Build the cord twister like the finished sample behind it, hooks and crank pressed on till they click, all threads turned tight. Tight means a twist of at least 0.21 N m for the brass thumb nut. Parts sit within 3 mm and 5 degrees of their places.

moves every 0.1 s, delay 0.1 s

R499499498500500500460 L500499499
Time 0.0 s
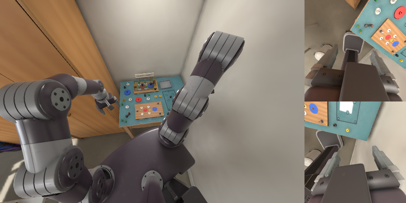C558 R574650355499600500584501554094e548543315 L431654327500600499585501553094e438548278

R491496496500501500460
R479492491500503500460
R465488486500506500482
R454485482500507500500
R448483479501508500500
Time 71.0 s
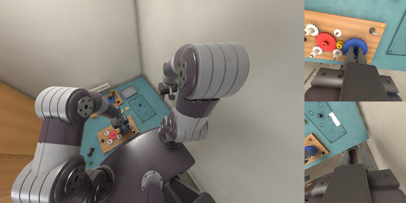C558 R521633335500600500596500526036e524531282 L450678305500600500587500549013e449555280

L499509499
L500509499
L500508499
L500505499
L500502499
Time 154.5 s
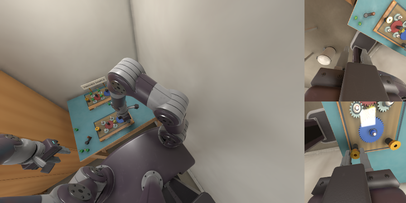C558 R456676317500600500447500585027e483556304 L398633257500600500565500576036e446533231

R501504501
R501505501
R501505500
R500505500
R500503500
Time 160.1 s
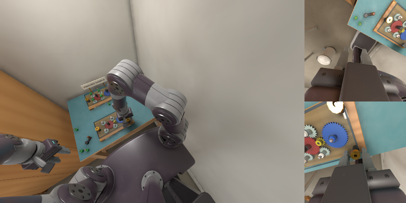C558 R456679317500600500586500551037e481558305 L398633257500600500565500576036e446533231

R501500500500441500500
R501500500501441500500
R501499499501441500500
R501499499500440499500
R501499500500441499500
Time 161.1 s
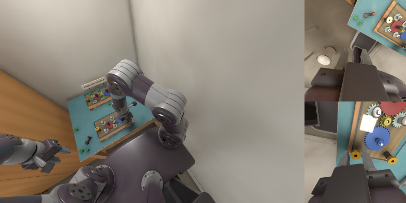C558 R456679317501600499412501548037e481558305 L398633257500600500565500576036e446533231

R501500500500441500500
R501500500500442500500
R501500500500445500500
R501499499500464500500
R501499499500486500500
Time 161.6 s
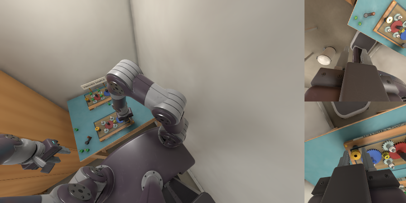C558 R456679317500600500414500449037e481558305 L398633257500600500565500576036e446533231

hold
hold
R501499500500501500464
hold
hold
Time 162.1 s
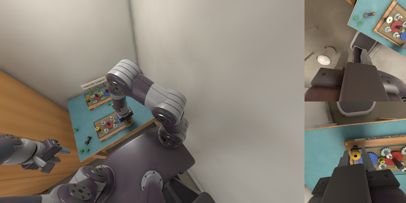C558 R456679317500600500421500439027e481558305 L398633257500600500565500576036e446533231

hold
R501500500500504500500
R501500500500523500500
R501500500500545500500
R501500500500557501500
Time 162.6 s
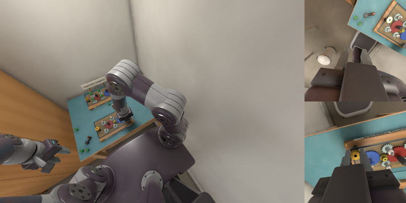C558 R456679317501600500409501458026e481558305 L398633257500600500565500576036e446533231

R501500500500558501500
R501500500500558500500
R501500500499559500500
R502500500500559501500
R502500500500559501500
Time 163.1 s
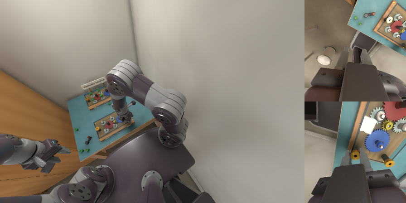C558 R456679317500600500418500557026e481558305 L398633257500600500565500576036e446533231

R502500500500559500500
R502500500500559500500
R502500500500560500500
R502500500500559500500
R502500499500559501500
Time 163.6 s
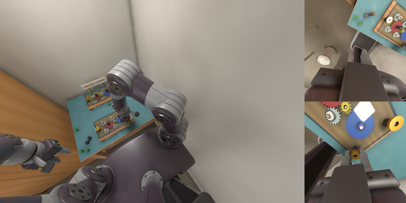C558 R456679317500600500511500599026e481558305 L398633257500600500565500576036e446533231

R502500499500558501500
R502500499499559500500
R501500499499559500500
R501500500500559500500
R501500500500559501500
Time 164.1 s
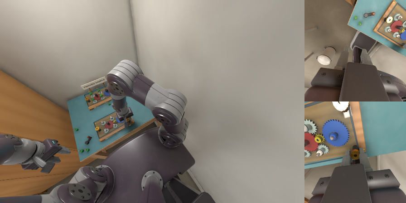C558 R456679317500600500591500541025e481558305 L398633257500600500565500576036e446533231

R501500500500560501500
R501500500500559501500
R501500500500559501500
R501500500500559501500
R502500500500559501500
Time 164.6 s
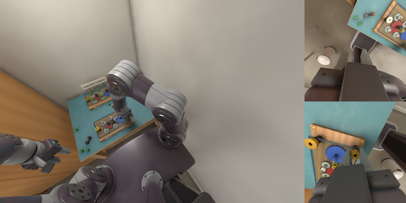C558 R456679317501600500580500440025e481558305 L398633257500600500565500576036e446533231

R502500500500559501500
R502500500500559501500
R502500500500556501500
R502500500500536501500
R502500500501514500500
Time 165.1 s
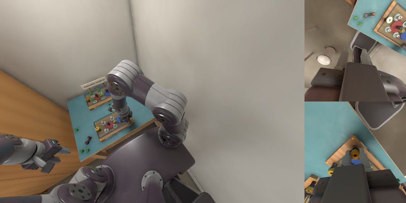C558 R456679317500600500492500400025e481558305 L398633257500600500565500576036e446533231

hold
hold
hold
R502500499500498500511
R502500499500493500500
R501499500501474500500
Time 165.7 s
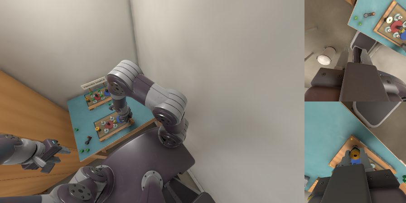C558 R457680317500600500488500401036e481558305 L398633257500600500565500576036e446533231

R501499500501454500500
R500499500500443500500
R500500500500442500500
R500500501500442500500
R501499500500442500500
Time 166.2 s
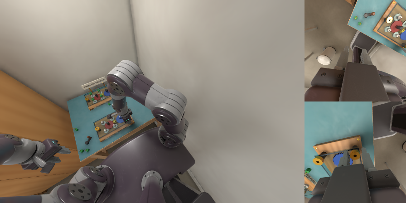C558 R456680317500600500560500420036e481558305 L398633257500600500565500576036e446533231

R501499500500441500500
R501499500500441500500
R501500500500441500500
R500499500500441500500
R501499500500441500500
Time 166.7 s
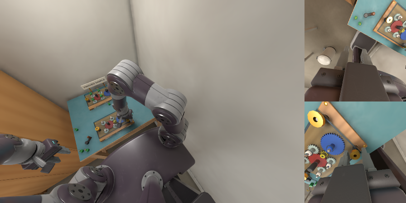C558 R457680317500600500599500512036e481558305 L398633257500600500565500576036e446533231

R501499500500441500500
R501500500500442500500
R500500500501442500500
R501500500501441500500
R501499499501440499500
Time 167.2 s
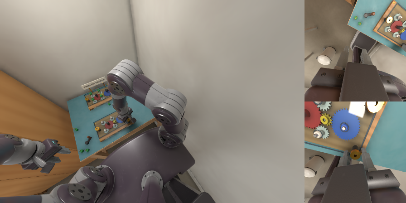C558 R456680317500600500540501592036e481558306 L398633257500600500565500576036e446533231

R501499499500441499500
R500499500500441500500
R501500500500442500500
R501500500500442500500
R501499500500442500500
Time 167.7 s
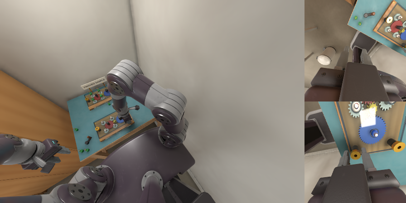C558 R456680317500600500439500579036e481558305 L398633257500600500565500576036e446533231

R500499500500442500500
R501499500501440500500
R501500500501441500500
R501499500500442500500
R501499500500445500500
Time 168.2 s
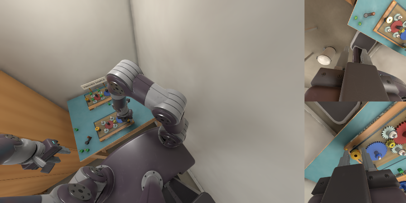C558 R457680317500600500401500487036e481558305 L398633257500600500565500576036e446533231

R501500500500464500500
hold
hold
hold
R500499500500500500464
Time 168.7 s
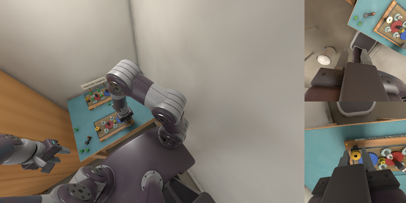C558 R457680317500600500421500439036e480558305 L398633257500600500565500576036e446533231

hold
R501499500
hold
R501499500500513500500
R501499500500535500500
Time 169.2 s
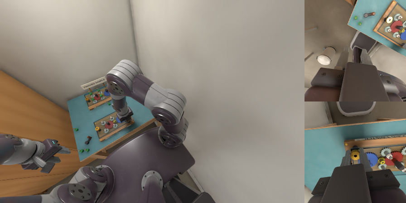C558 R457680317500600500420500440025e481558305 L398633257500600500565500576036e446533231

R501499500500552500500
R501499500500558500500
R501499500500559501500
R501499500500559501500
R501499500500559501500
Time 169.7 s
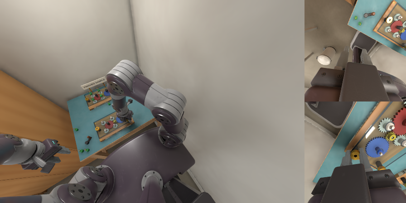C558 R456680317500600500404500529025e481558305 L398633257500600500565500576036e446533231

R501499500500559501500
R501499500500559501500
R502499500500559501500
R502499500500559501500
R502499500500559500500
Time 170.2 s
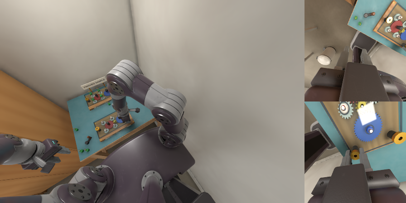C558 R456680317500600500478500598025e481558306 L398633257500600500565500576036e446533231

R502499500500559500500
R502499499500560500500
R502499499500559500500
R502499499500559500500
R502499499500559501500
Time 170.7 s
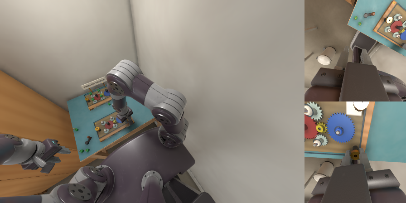C558 R456680317500600500574500567025e481558305 L398633257500600500565500576036e446533231

R501499499500560501500
R501499499500559500500
R501499499500559500500
R501499499500560501500
R501499499500559501500
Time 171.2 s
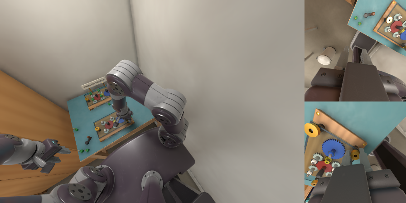C558 R456680317500600500595500468025e480558305 L398633257500600500565500576036e446533231

R501499499500559500500
R501499499500560501500
R501499499500560501500
R501499499500559501500
R501499499500547500500
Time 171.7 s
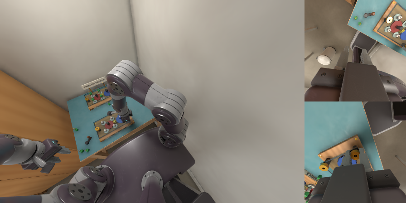C558 R457680317500600500518500402025e481558305 L398633257500600500565500576036e446533231

R501499500500524500500
hold
hold
hold
R501499500500498500511
R501499500500493500500
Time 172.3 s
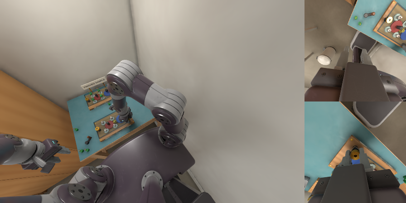C558 R457680317500600500487500401025e481559306 L398633257500600500565500576036e446533231

R501499500500474500500
R501500499500454500500
R500500499500444500500
R500500500500442500500
R501499500500441500500
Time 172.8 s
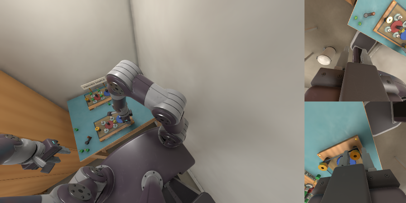C558 R457680317500600500541500409036e480559305 L398633257500600500565500576036e446533231

R501499500500441500500
R501499500500441500500
R501500500500441500500
R501500500500442500500
R501499500500442500500
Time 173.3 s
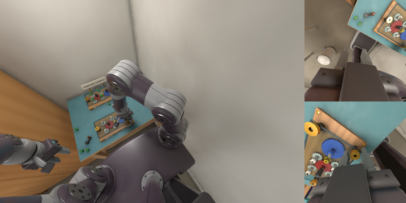C558 R456680317500600500600500491036e480558305 L398633257500600500565500576036e446533231

R501499500500441500500
R501499499500441500500
R501500499500441500500
R500500500500442500500
R500500500500441500500
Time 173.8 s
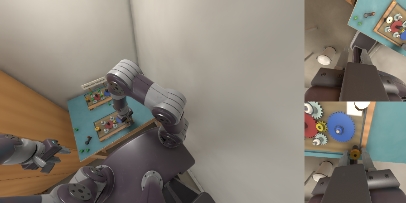C558 R457680317500600500558501582036e480558306 L398633257500600500565500576036e446533231

R501499500501441500500
R501499500501441500500
R501499500501442499500
R501499500500442499500
R501499500500441500500
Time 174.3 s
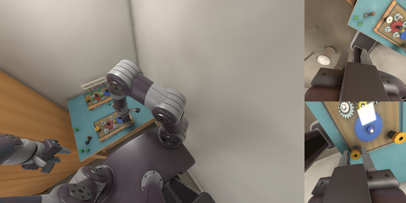C558 R456680317500600500458500591036e480558306 L398633257500600500565500576036e446533231

R501500500500441500500
R501500500500441500500
R500499500500441500500
R500499500500442500500
R501500499500441500500
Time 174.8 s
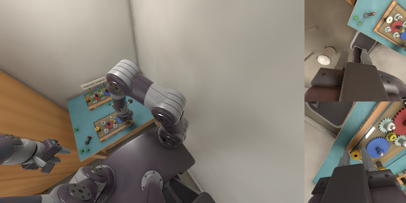C558 R456680317500600500400500508036e480558306 L398633257500600500565500576036e446533231

R501500499500446500500
R501499500500465500500
hold
hold
hold
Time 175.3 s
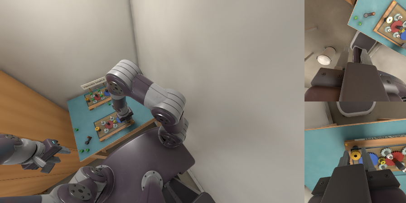C558 R456680317501600500421500439036e480558306 L398633257500600500565500576036e446533231

R501500500500500500464
hold
hold
hold
R501499500500513500500
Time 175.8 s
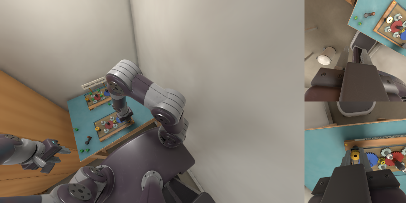C558 R457680317501600500421500439025e480558306 L398633257500600500565500576036e446533231

R501499500500535500500
R501499500500552501500
R501500500500559501500
R501500500500559500500
R501500500500559500500
